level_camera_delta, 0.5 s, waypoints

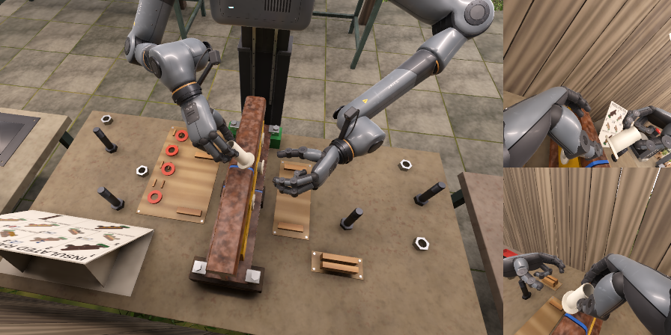R -49 489 348, 55 83 -8, 3 -11 -99, 23, tips 16 27 123, 25 67 125, 6 66 124, -14 43 56. L 71 520 309, -97 21 15, 15 1 99, 61, tips 16 -7 124, 27 -85 125, 6 -85 125, -13 -40 67. Base. Camera 795, 0 86 51, 100 0 0

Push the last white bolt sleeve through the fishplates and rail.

R530486478508522494485t502515496i499492498m500493497r500500500 L500500500500500500501t500500500i500500500m500500500r500500499 B500500500
